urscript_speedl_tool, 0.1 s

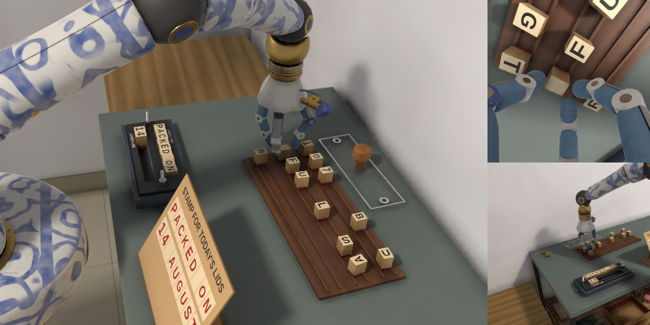R 84 647 914, -1 100 0, -95 -1 -32, 24, tips 0 -34 147, 12 7 146, -12 7 147. Base. Camera 1499, 2 61 80, 100 -3 0

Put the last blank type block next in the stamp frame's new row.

speedl(in_tool([-0.005, -0.002, 0.023, 0.00, 0.00, 0.00]), a=5)
rq_move(211)
set_thumb([0.000, 0.000, 0.000])
set_index([0.000, 0.000, 0.000])
set_middle([0.000, 0.000, 0.000])
set_base([0.000, 0.000, 0.00])
